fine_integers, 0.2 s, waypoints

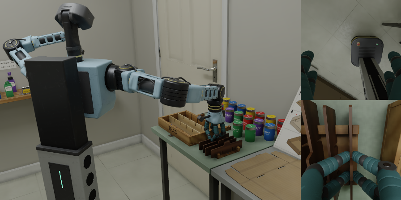R 225 -572 45, 0 1 -100, 65 76 1, 0, tips 19 -7 130, 19 7 131, -19 7 131, -19 -7 131. L 346 222 293, 0 0 -100, 0 -100 0, 112, tips 19 66 131, 19 -66 131, -19 -66 131, -19 66 131. Base. Camera -1005 -790 649, 87 37 -31, 37 -93 -7
22526,-57170,4523,10894,29462,130,0,1880,-657,12978,1857,725,13075,-1857,735,13062,-1857,-657,13064,34569,22167,29284,-31411,-8,33,11170,1857,6611,13104,1857,-6608,13104,-1857,-6608,13104,-1857,6613,13101,0,0,0

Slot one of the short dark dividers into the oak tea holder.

22559,-57173,7237,10877,29462,145,0,1880,543,12378,1857,-1475,11875,-1857,-1365,11862,-1857,1443,11864,34581,22133,29291,-31417,-6,16,11170,1857,6611,13104,1857,-6608,13104,-1857,-6608,13104,-1857,6613,13101,0,2,4
